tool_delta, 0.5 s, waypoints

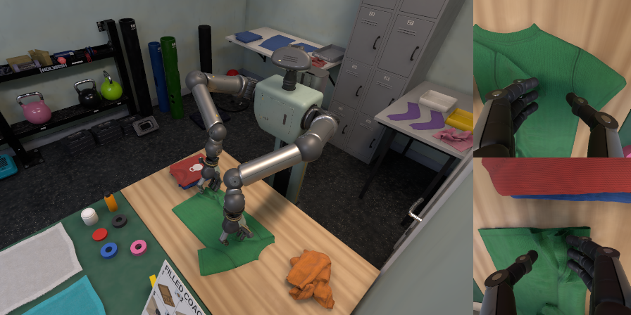R -109 979 875, -14 98 -15, 73 20 65, 47, tips 0 -33 145, 23 31 147, 0 32 146, -23 32 147. L 15 955 593, 0 100 1, -75 0 -66, 45, tips 0 32 145, 23 -30 147, 0 -30 147, -23 -30 146. Base. Camera 1824, 2 66 75, 100 -3 0

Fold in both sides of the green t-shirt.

R502472485485501500499t500500500i500500500m500499500r500499500 L501500500500500500501t500501500i500500500m500499500r500500501 B501501500
